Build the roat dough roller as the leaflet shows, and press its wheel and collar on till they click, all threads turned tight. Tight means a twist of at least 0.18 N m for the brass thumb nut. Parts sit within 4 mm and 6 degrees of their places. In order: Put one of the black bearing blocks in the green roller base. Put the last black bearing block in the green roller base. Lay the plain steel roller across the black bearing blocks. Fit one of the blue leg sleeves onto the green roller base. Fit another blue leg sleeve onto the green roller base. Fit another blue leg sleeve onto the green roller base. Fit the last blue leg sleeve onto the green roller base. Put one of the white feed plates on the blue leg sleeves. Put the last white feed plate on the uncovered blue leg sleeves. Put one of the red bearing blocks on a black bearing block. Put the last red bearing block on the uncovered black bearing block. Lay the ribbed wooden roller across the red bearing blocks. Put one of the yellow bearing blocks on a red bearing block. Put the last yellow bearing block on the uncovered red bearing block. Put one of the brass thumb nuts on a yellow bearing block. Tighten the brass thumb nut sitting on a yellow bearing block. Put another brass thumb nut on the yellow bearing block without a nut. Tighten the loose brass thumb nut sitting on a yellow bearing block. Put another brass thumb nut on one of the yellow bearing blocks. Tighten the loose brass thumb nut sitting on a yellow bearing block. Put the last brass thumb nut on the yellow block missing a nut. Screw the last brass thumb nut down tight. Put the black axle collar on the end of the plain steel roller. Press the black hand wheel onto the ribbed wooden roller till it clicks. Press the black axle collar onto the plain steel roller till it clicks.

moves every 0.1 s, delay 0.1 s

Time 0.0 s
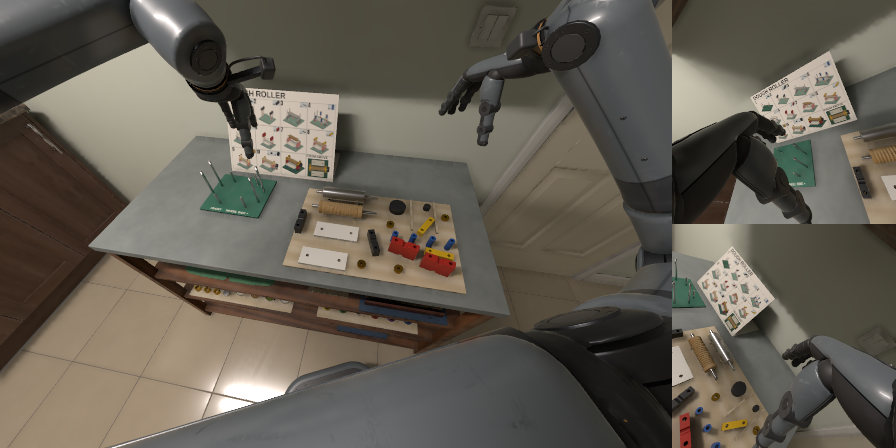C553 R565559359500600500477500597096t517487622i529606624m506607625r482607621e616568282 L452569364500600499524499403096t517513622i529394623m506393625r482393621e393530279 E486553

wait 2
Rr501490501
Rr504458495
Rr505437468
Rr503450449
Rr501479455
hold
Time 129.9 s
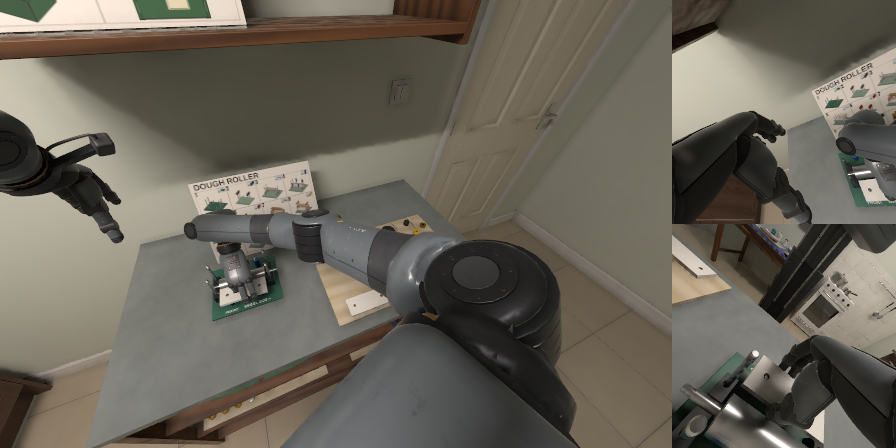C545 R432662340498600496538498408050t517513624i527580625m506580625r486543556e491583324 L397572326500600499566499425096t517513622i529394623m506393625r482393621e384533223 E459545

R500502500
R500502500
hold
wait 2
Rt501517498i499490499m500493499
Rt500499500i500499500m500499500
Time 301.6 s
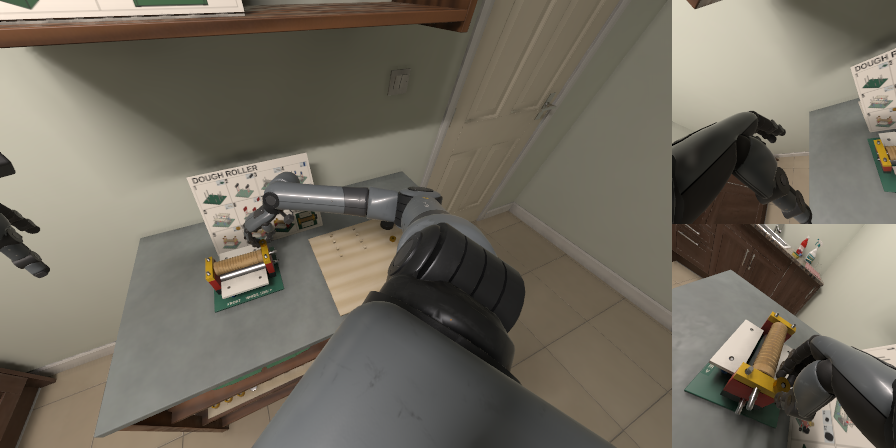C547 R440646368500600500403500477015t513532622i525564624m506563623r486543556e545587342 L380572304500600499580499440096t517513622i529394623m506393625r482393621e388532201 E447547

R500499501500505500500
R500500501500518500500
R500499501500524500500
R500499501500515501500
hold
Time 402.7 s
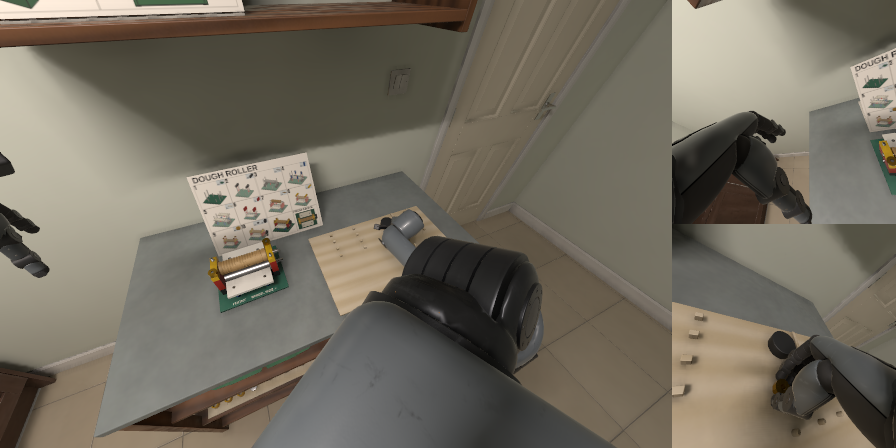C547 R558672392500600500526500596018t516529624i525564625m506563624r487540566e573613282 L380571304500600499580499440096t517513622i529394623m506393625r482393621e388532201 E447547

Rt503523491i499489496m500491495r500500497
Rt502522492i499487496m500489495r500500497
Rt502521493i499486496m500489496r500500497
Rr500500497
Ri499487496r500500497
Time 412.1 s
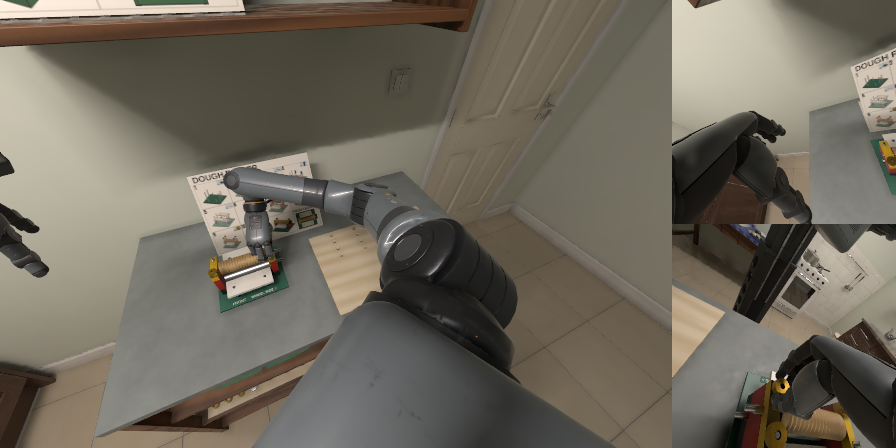C547 R448644357500600500502500400019t516529624i525565625m506563625r487541567e523587345 L380571304500600499580499440096t517513622i529394623m506393625r482393621e388532201 E447547

R501500500499553500500t503518494i499491497m500492497r500500497
R501499499499553500500t503516495r500500497
R501499499500554500500t503517495i499489497m500491497r500500497
R500500499501552500500r500500497
R500500499501551501500r500500497
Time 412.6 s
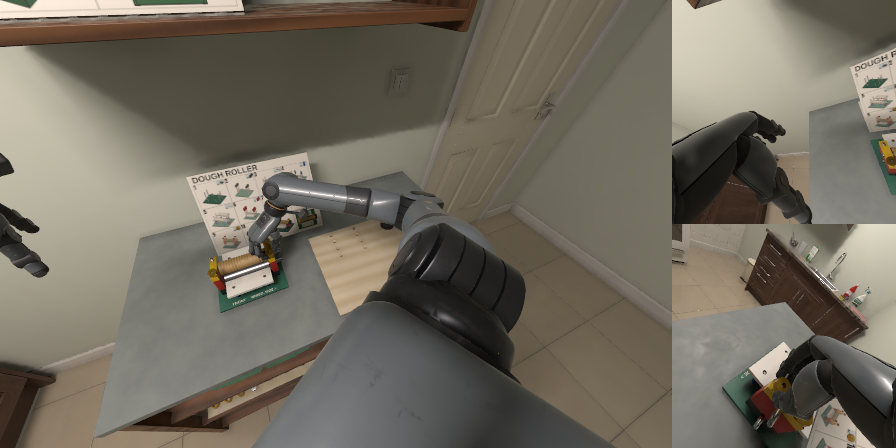C547 R448645357501600500417500444016t516532623i525565624m506564624r487541562e548589340 L380571304500600499580499440096t517513622i529394623m506393625r482393621e388532201 E447547

R500500499500551501500
R500500499500551501500t503517494r500501498e515526473
R499500498500551500500
R499500499500553500500
R499500499501554500500r500501499
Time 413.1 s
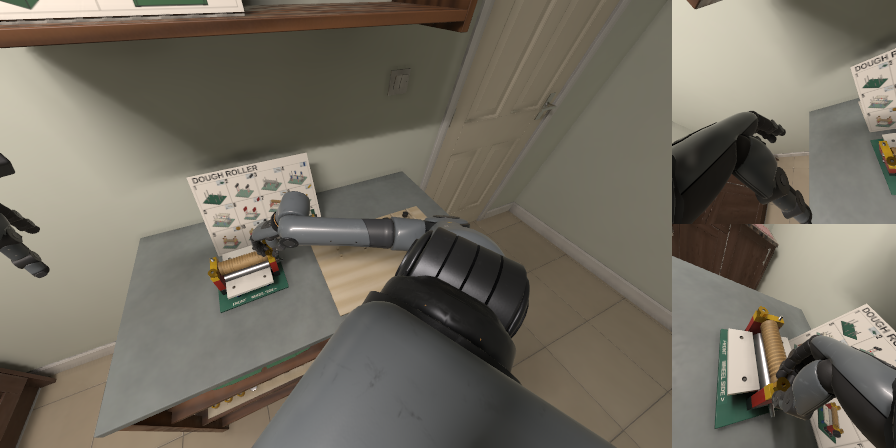C547 R448645357500600499407500536016t517532623i525565625m506563624r487541558e558599328 L380572304500600499580499440096t517513622i529394623m506393625r482393621e388532201 E447547

R499499499501554500500
R499499500500554499500
R499500500500554499500
R499500500500553499500e445518484
R499499500500552498500
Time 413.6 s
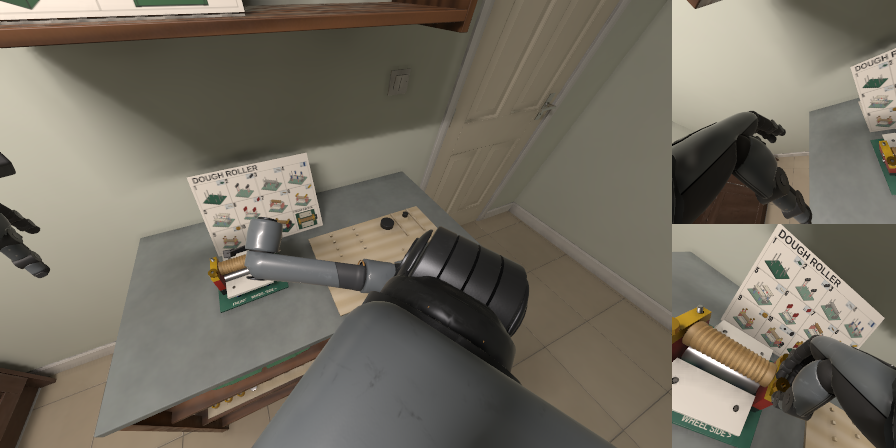C547 R449645357498600499482501598016t517531623i525564624m506562624r486542557e540617313 L380572304500600499580499440096t517513622i529394623m506393625r482393621e388532201 E447547

R499499500500536498500
hold
R500499499500503499500
hold
Rt502513496i499493498m500496498
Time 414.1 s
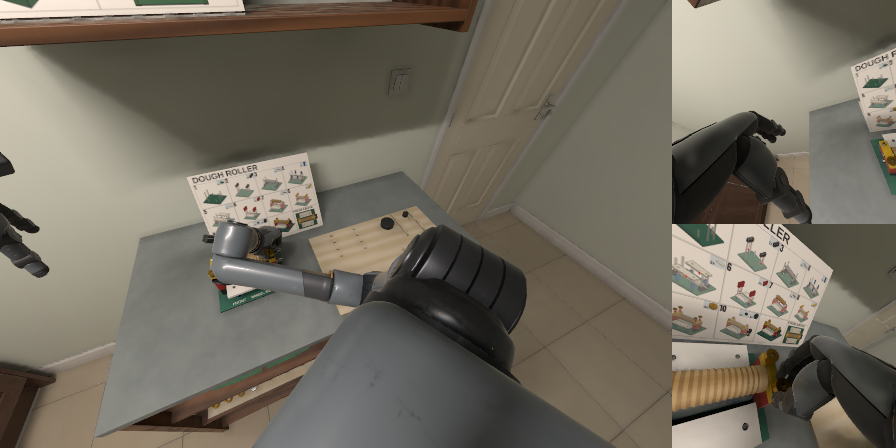C547 R448645357499600499533501594016t517531623i525564624m506562624r486542557e524620309 L380571304500600499580499440096t517513622i529394623m506393625r482393621e388532201 E447547

R500499499500497500500t501506498i500497499m500498499
R500499499500493500500t500499500i500501500m500501500
R500499500500477500500
R500500500500459500500t500498500i500501500m500501500e544491516
R501500500500449500500t500498500i500502500m500502500
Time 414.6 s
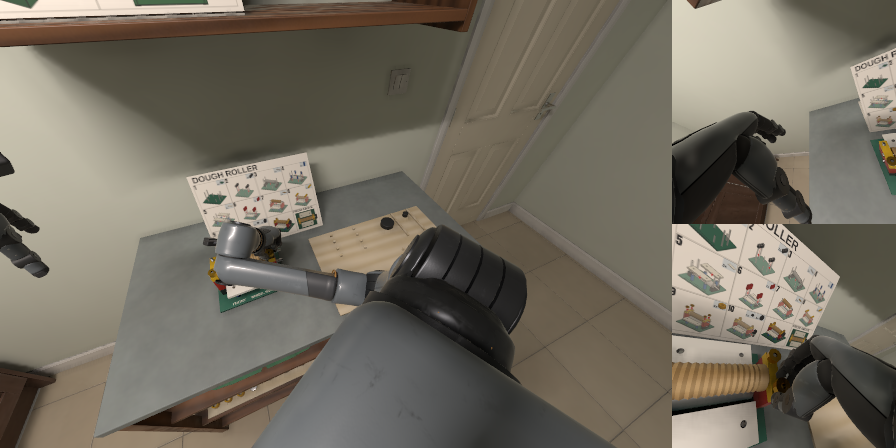C547 R448645357500600499518501598019t517529623i525566625m506564624r486542557e529620310 L380571304500600499580499440096t517513622i529394623m506393625r482393621e388532201 E447547

R502500499500447501500t500497500i500503500m500503500
R501500499500447501500t499497500
R501499500500447501500m500502500r500499502e540466526
R501499501500447501500i500501500m500502500r500499505
R501500501500447501500t500499500r500499505
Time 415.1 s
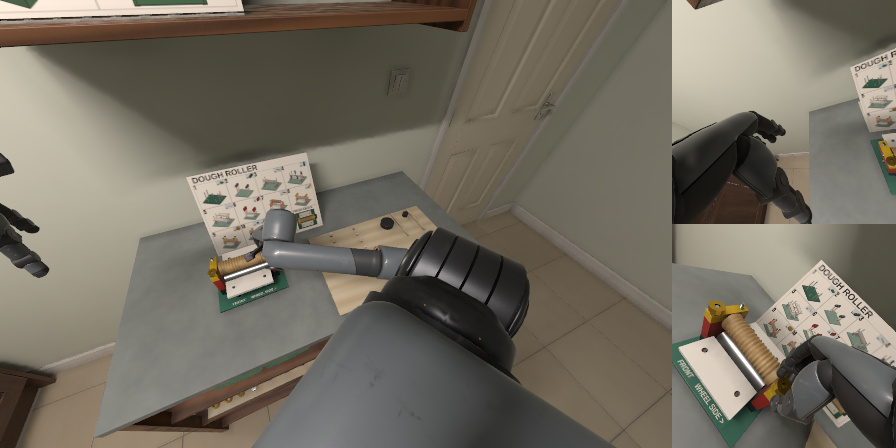C547 R448645357500600500428500569026t517525623i525568625m506568624r487542557e554608322 L380571304500600500580499440096t517513622i529394623m506393625r482393621e388532201 E447547

R501500502500448501500r500499505
R501500502499449500500r500499504e494461532
R500499502499449500500r500499504
R499498502499449501500
R499498502499448501500
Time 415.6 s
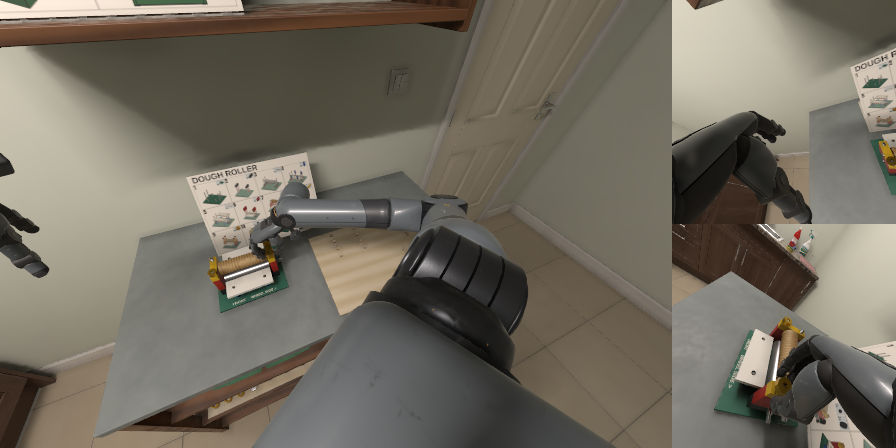C547 R448645357500600501405500468028t516525623i526569625m506569624r487540566e552586340 L380571304500600499580499440096t517513622i529394623m506393625r482393621e388532201 E447547

R499499501499447500500
R499499500500446500500
R499499500500446500500
R499499500500446499500
R498499500500447499500
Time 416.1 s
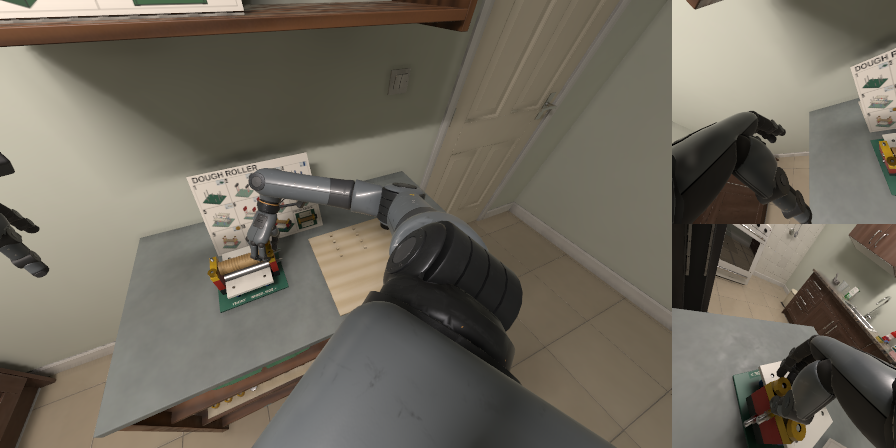C547 R448645357498600500466500406028t516525623i526569625m506569624r487540566e533586345 L380571304500600499580499440096t517513622i529394623m506393625r482393621e388532201 E447547

R499498500500461499500
R500498499500482499500
R501499500500495499500
R501500500
Ri500499500
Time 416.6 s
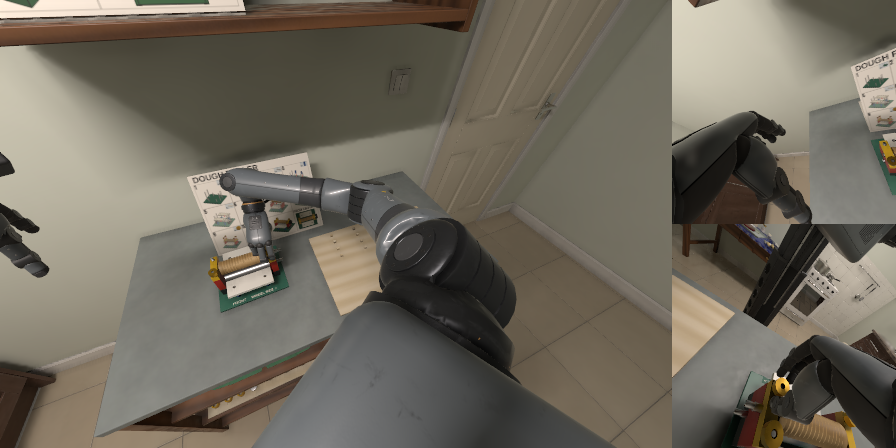C547 R448644357499600499521500402028t516525623i526569625m506569624r487540566e519585345 L380571304500600499580499440096t517513622i529394623m506393625r482393621e388532201 E447547

R500500500500502499500t500505501i500495500m500495501
R499500500500505499500t500510501m500490501
R500500500500519500500t500504500i500495500m500495500
R501500500500538500500i500499500
R502500500500550500500t501509497i500495498m500496497r500500499
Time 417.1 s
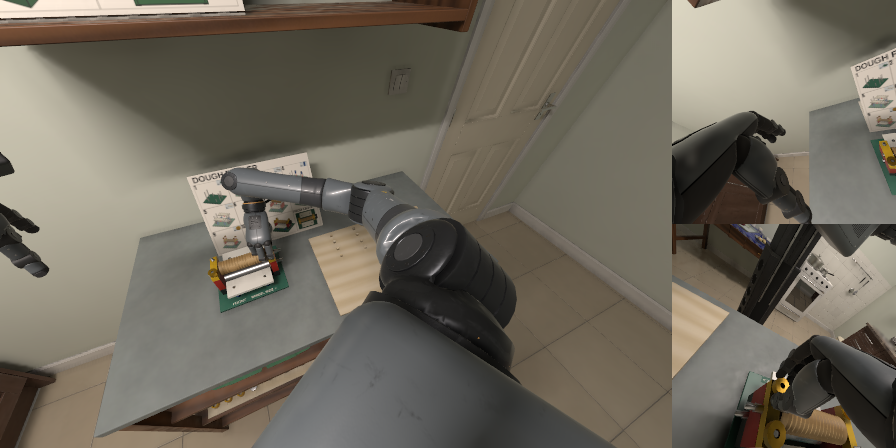C547 R448645357500600500500500400019t516529624i525565625m506564625r487540566e525586345 L380572304501600499580499440096t517513622i529394623m506393625r482393621e388532201 E447547

R502500500500553501500t502517495i499492497m500492497r500500497e552501496
R501500499500554501500t503521493i499489497m500490496
R501499499500554500500i499489497r500500497
R501499499500552500500m500490496r500500497
R500500499500550501500r500500497
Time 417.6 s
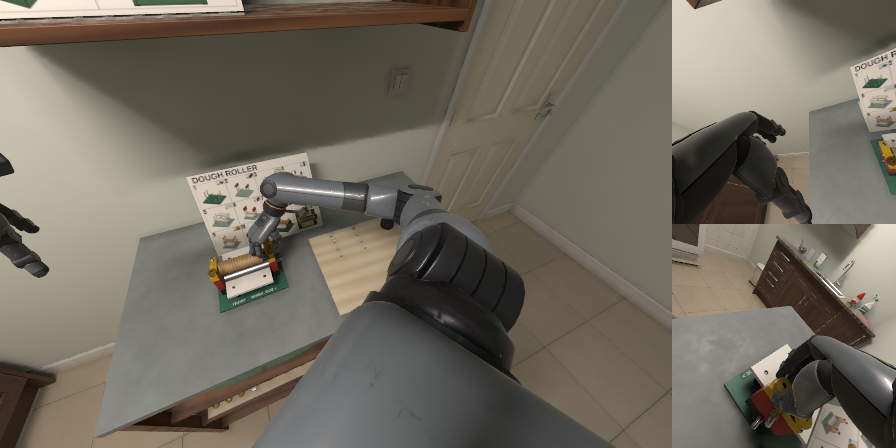C547 R448645357500600500422501438016t516532623i525565625m506563625r487540563e547586342 L380571304500600499580499440096t517513622i529394623m506393625r482393621e388532201 E447547

R500500499500549501500r500500497e528506484
R500499499500548501500
R499499499500549501500r500501497
R499499499500551500500
R499499499500553500500
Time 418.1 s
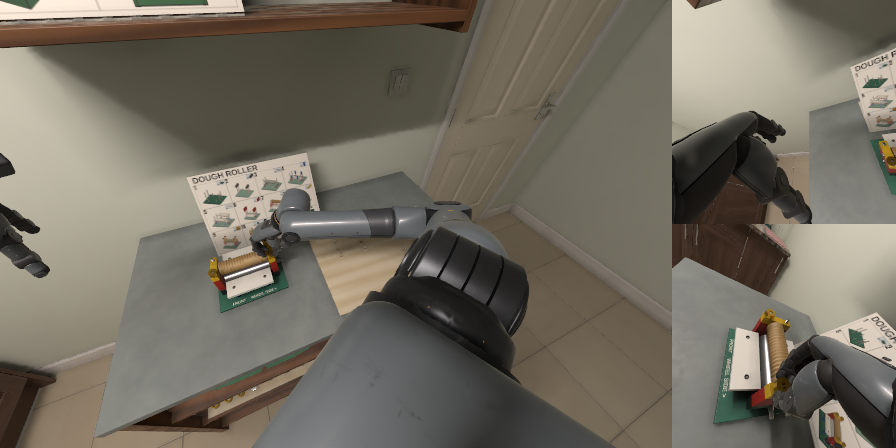C547 R448645357500600500403500525016t516532623i525564625m506563624r487540559e560592333 L380572304500600499580499440096t517513622i529394623m506393625r482393621e388532201 E447547

R499499499501554500500r500501499
R499499500501554500500
R499499500500554499500
R499499500500554499500
R499499501501554499500r500501499
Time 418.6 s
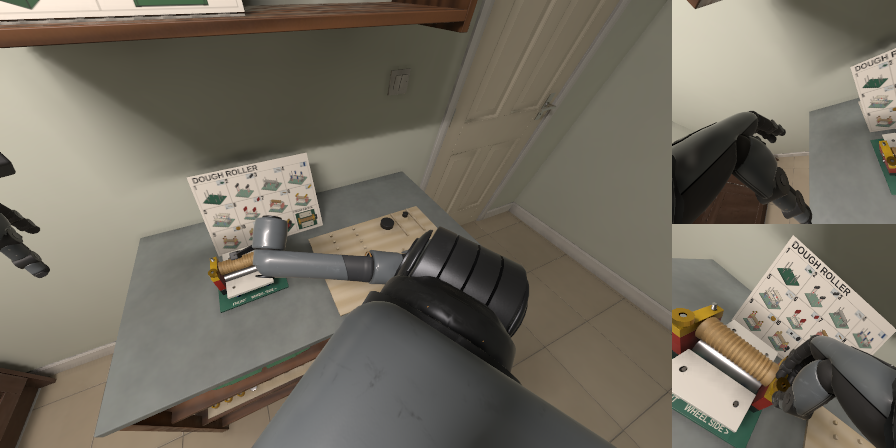C547 R448645357499600499469501595016t517531623i525564625m506563624r487542557e545614318 L380572304500600499580499440096t517513622i529394623m506393625r482393621e388532201 E447547

R499499500500547499500e449511486
R499499500500527499500
hold
R500498499500501499500
hold
